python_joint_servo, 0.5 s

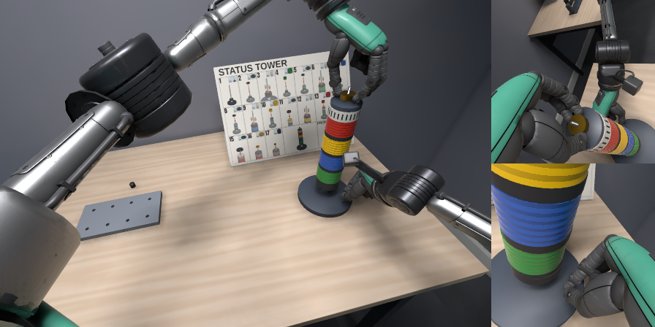R joints 67 32 -74 93 34 -55 79, 593 -6 791, 4 39 -92, 100 -7 1, 0, tips 13 42 123, 17 50 125, 6 45 63, -10 43 56, -22 42 51. L joints 104 15 -67 46 110 -94 -62, 600 43 1058, 1 0 -100, 16 99 0, 20, tips 15 -28 124, 24 -64 125, 6 -63 125, -10 -42 56, -22 -41 51. Torso joints 203. Base. Head 25 33. Camera 154 37 1258, 66 35 -66, 41 -91 -7
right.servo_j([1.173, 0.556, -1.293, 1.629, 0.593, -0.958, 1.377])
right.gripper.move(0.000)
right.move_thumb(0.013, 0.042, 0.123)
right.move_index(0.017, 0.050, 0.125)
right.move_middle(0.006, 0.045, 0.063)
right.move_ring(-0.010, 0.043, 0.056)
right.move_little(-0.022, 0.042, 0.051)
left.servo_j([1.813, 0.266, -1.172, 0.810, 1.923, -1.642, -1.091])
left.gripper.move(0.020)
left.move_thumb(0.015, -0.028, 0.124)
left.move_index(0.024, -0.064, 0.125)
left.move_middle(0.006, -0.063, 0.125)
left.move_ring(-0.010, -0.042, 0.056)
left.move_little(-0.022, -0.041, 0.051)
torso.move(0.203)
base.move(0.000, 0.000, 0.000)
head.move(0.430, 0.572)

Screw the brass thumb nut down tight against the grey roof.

right.servo_j([1.163, 0.550, -1.303, 1.608, 0.586, -0.949, 1.375])
right.move_thumb(0.018, 0.063, 0.114)
right.move_index(0.022, 0.027, 0.113)
right.move_little(-0.021, 0.042, 0.051)
left.servo_j([1.804, 0.453, -1.234, 1.162, 1.811, -1.377, -0.566])
left.gripper.move(0.028)
left.move_thumb(0.015, -0.024, 0.124)
left.move_index(0.024, -0.069, 0.125)
left.move_middle(0.006, -0.068, 0.125)
left.move_ring(-0.010, -0.041, 0.056)
torso.move(0.201)
